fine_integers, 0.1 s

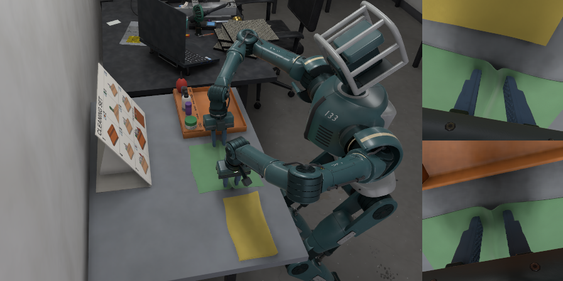R 426 -175 15, 0 20 -98, -100 -2 0, 28. L 430 37 15, 0 -20 -98, 100 2 0, 30. Base. Camera 719 997 1107, -16 -73 -67, -98 20 2
42604,-17509,1520,-21390,20929,2152,2804,42979,3718,1522,20899,21383,-2119,3006,0,0,0

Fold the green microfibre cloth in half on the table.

42653,-17453,1220,-21439,21003,2275,1804,43194,3670,1222,20876,21385,-2097,2006,13,6,0
